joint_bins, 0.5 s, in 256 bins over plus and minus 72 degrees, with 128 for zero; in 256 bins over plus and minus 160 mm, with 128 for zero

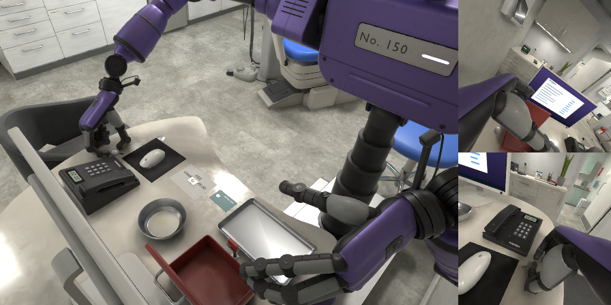R joints -57 102 31 87 137 -23 -21, 731 -718 3, 1 34 -94, 100 2 1, 14, tips 29 53 196, 30 111 198, 11 76 130, -17 70 116, -37 69 104. L joints 26 8 -15 134 24 -78 83, 729 61 329, 31 -89 -32, -93 -35 8, 168, tips 26 18 216, 37 -182 218, 7 -183 219, -22 -184 213, -49 -181 180. Torso joints 394. Camera 1022 234 828, -51 -52 -68, -72 70 1

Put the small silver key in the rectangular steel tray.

127 128 128 128 128 128 127 6 128 132 128 129 121 127 128 128 128 128 128 128 128 128 128 128 128 128 128 128 128 128 255 128 128 128 128 128 128 128 128 128 128 128 128 128 128 128 128
